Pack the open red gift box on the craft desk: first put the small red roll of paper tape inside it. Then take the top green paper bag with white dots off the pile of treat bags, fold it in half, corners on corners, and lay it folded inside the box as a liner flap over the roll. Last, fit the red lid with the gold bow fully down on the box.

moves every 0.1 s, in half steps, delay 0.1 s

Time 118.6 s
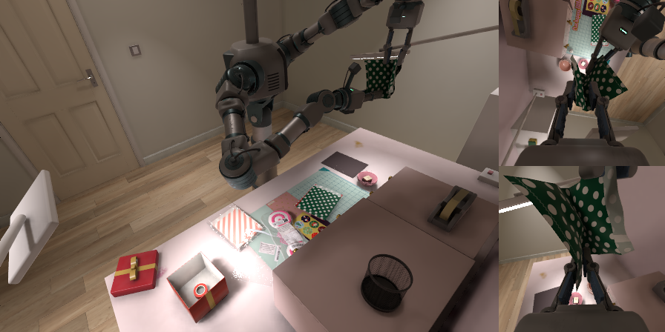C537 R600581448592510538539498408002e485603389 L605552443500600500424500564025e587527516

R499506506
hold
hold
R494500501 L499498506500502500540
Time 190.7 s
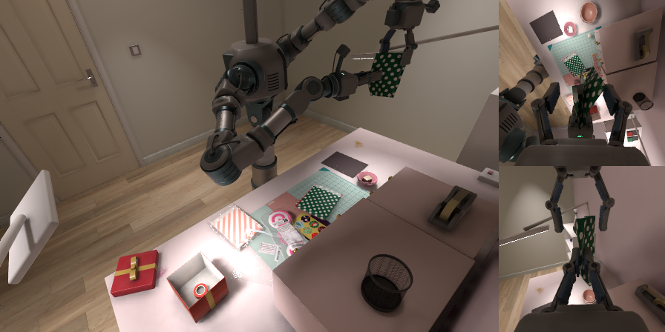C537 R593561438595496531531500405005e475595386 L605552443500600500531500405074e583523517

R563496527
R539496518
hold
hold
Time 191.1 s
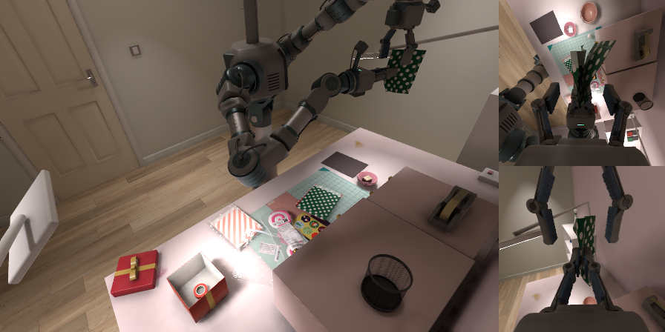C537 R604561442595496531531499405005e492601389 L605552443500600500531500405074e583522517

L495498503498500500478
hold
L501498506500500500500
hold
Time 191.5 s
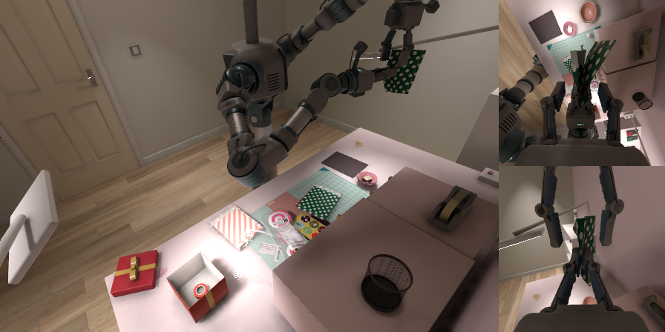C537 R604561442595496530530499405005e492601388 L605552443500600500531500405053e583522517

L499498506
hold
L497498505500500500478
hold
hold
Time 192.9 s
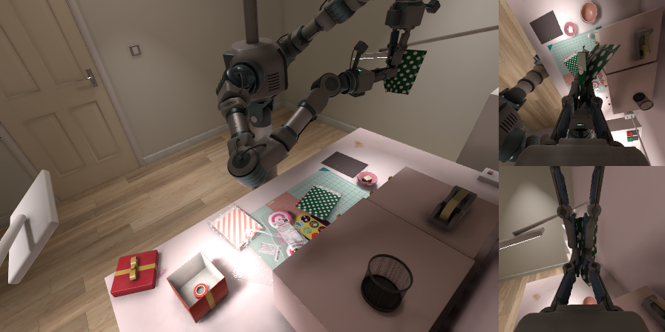C537 R604561442595496530530500405005e492601389 L605552443500600500531500405007e583523517

hold
hold
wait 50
R501498496500500500540
R500500490500500500540
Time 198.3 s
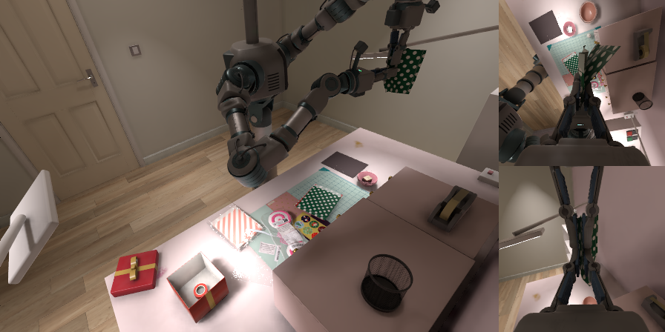C537 R604561442595496530530499405005e492601389 L605552443500600500531500405005e583522517

R501502486500500500537
R501508486500500500525
R498522493
R496536499
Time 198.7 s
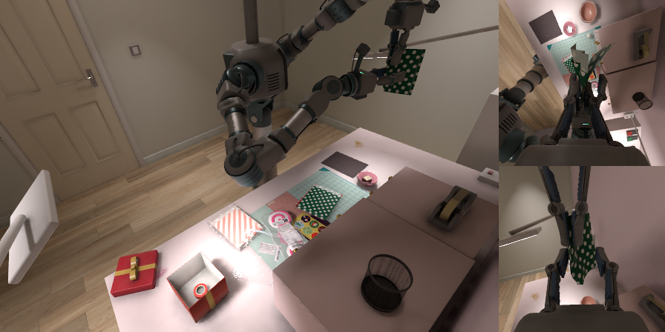C537 R604562438595496531531500405048e490600388 L605552443500600500531500405005e583522517

R493544502
R493542502
R495524503
R497506503
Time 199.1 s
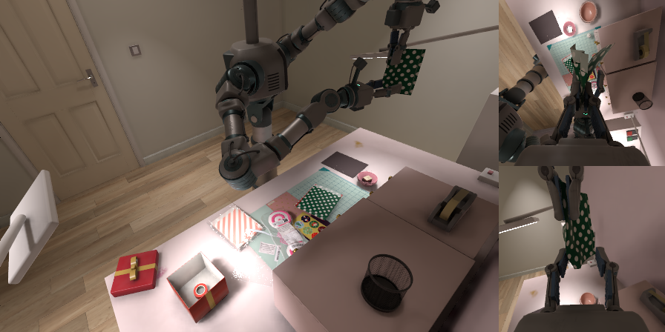C537 R603571438595496530530500405048e485604389 L605552443500600500531500405005e583522517

hold
hold
R496498509500500502482
R490500514
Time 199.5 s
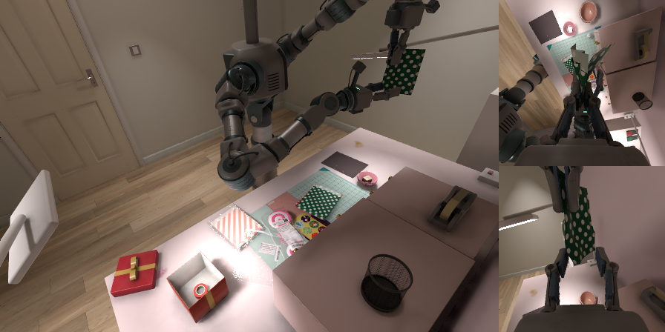C537 R603573438595496530530500405048e485604389 L605552443500600500531500405005e583522517

R488500516
R488500514500500500483
R495498513
R503498513
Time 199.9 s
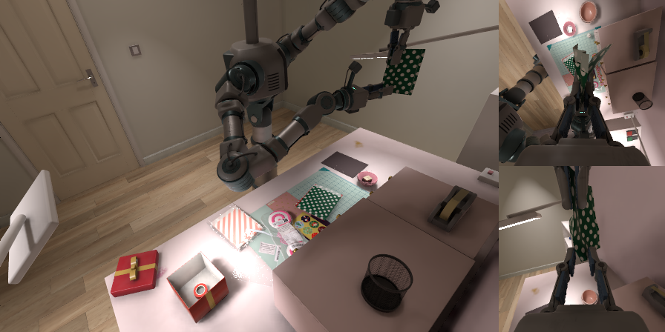C537 R601573440595497530530500405019e484606390 L605552443500600500531500405005e583522517

R509498514
R509496513500500500492
R508496510
R506496510
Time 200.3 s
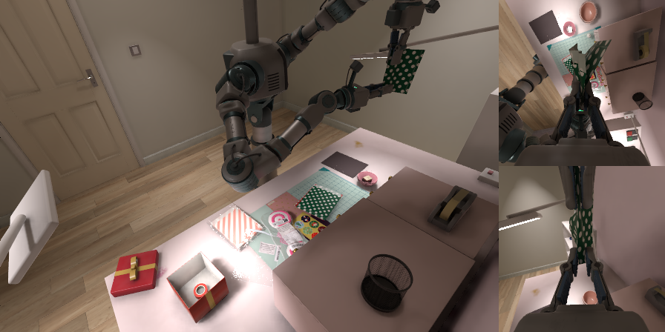C537 R603573442595497530530500405012e487607391 L605552443500600500531500405005e583522517

R506496510
R506496510
hold
hold
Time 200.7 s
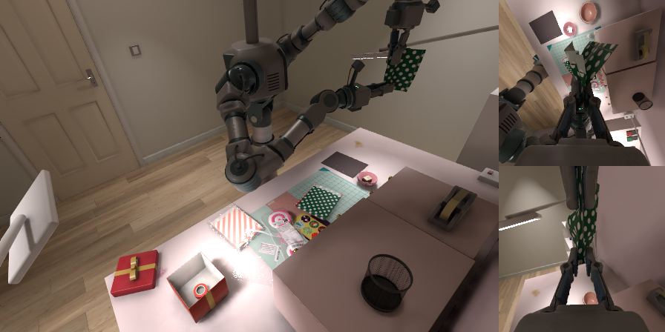C537 R604573443595497530530500405011e489608391 L605552443500600500531500405005e583522517

hold
R499496504500500500496
hold
R499498504498500500496
hold
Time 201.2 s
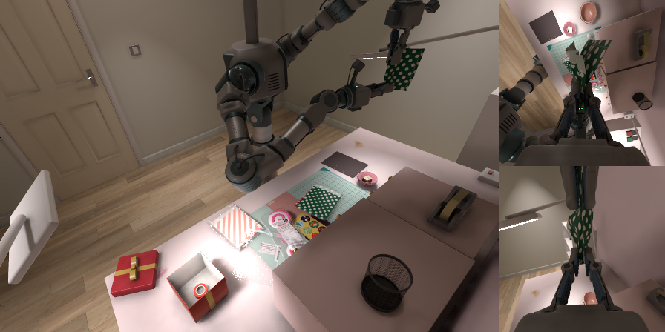C537 R604573443595497530530500405007e489608391 L605552443500600500531500405005e583522517

hold
R499496504 L499498506500500500500
R500496502
R496496501
R490498500
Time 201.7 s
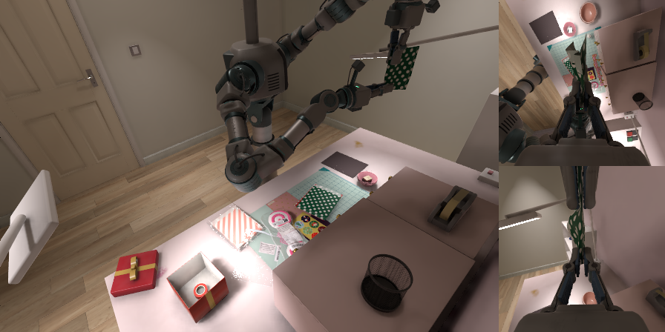C537 R604573443595497530530499405005e489608391 L605552443500600500531500405005e583522517

R488498499
R490498500
hold
R497496503
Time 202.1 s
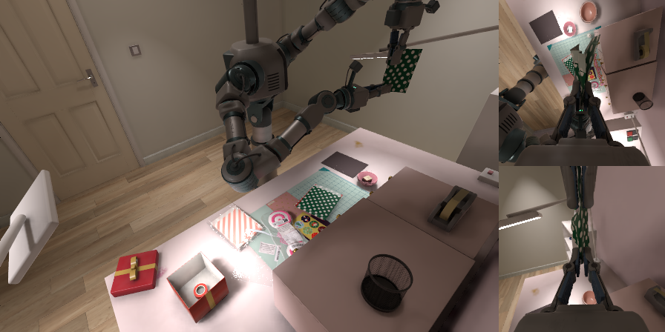C537 R602574442595497530530499405005e487607391 L605552443500600500531500405005e583522517

hold
hold
hold
R495498503499500506500
R494498501497500514500
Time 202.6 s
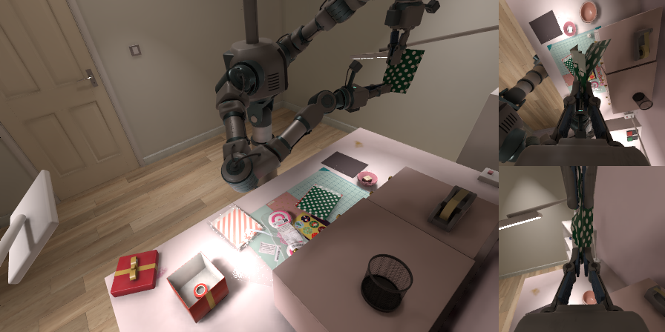C537 R602574442595497530530499405005e486607391 L605552443500600500531500405004e583522517

R492500500494500517500
R491500502493500519500e498454483
R493500502493500519500e498456483
R493500502494500517500
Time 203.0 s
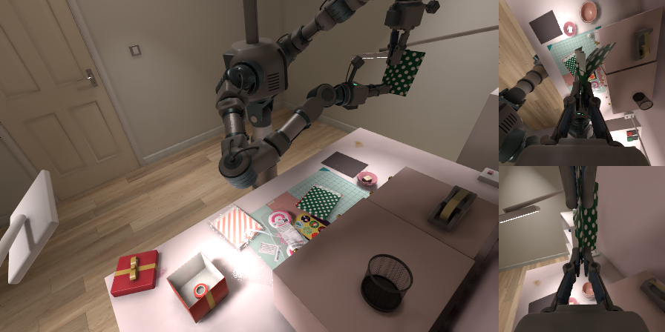C537 R601574441595509530530500405005e486600388 L605552443500600500531500405005e583522517

R495500503497500512500
hold
hold
hold
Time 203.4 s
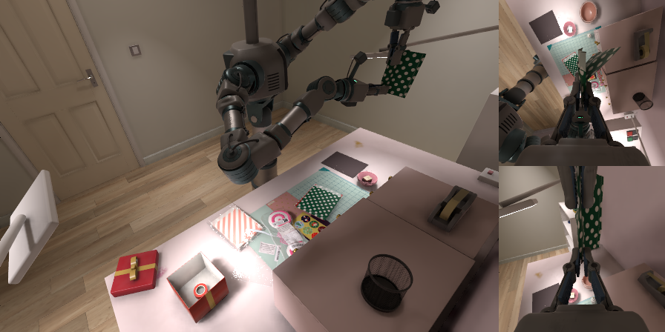C537 R600574441594517530530500405005e487595386 L605552443500600500531500405005e583522517

hold
L499494506
hold
L499494506
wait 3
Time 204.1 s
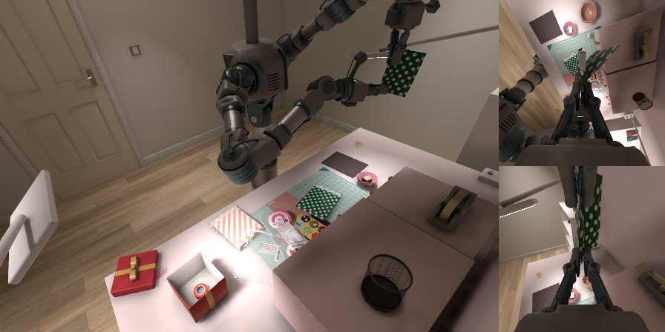C537 R600574441594517530530500405005e487595386 L605552443500600500531500405005e583522517

R497496503500500500532
R498494501500500498500
R498492501
R499488504501500496500
R503470505501500494500
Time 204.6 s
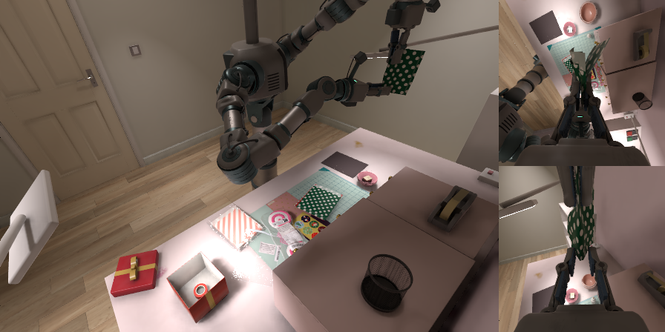C537 R600574441594517530530500405032e486595386 L605552443500600500531500405004e583522517

R506452508502500492500
R508444508502500490500
R508448508502500492500
R504466507501500494500
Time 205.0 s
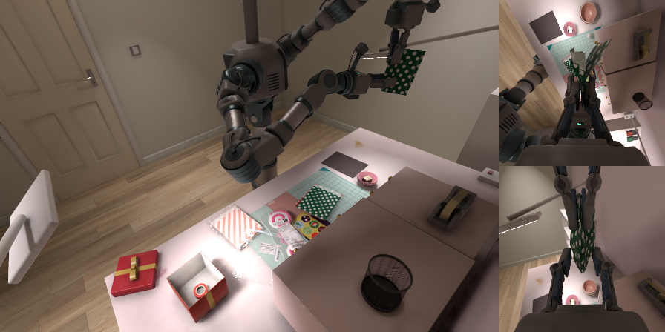C537 R601565441595511530530500405037e490594386 L605552443500600500531500405004e583522517

hold
R499496504
R499496504500500500470
hold
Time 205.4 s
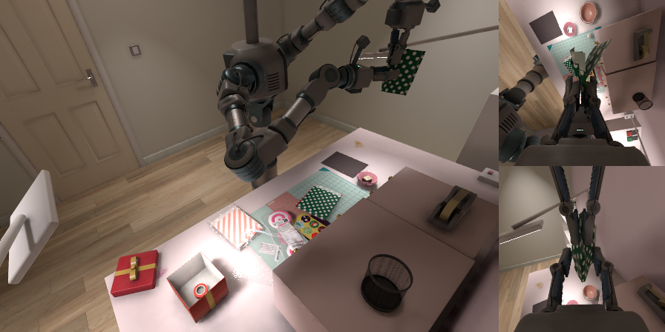C537 R602561442595509530530500405037e492593386 L605552443500600500531500405004e583522517

hold
hold
hold
hold
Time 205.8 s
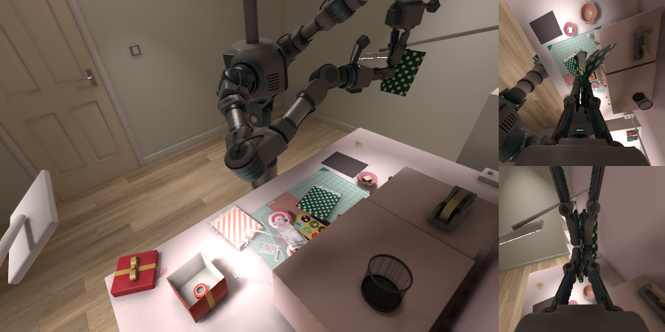C537 R602561442595509530530500405005e492593386 L605552443500600500531500405004e583522517

hold
R499498506
hold
hold
R499496506
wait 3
L497498505500500500536
hold
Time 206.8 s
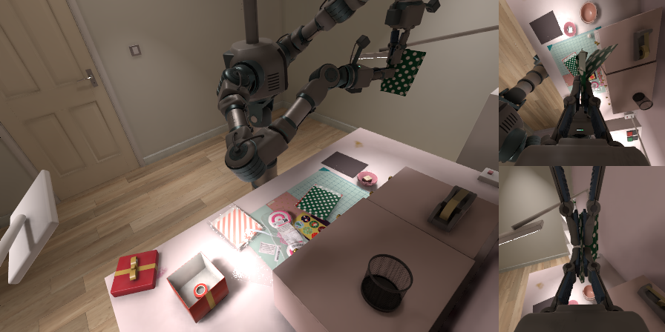C537 R602561442595509530530500405005e492593386 L605552443500600500531500405004e583522517

hold
hold
hold
hold
